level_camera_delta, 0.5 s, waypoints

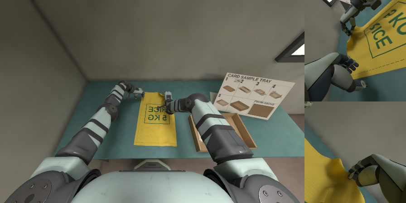R 114 692 545, 0 78 62, 1 -62 78, 0, tips 14 35 103, 18 46 105, 3 43 104, -11 40 102. L -104 691 521, 1 100 1, -92 1 -39, 40, tips 12 -13 104, 18 -66 105, 3 -66 106, -11 -66 102. Base. Head 0 55. Camera 1550, 0 82 57, 100 0 0

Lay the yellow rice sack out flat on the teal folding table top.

R479515475485523502500t505537474i497474485m501489494r500501500 L499499499500500500499t500500501i500500500m500500500r500500500
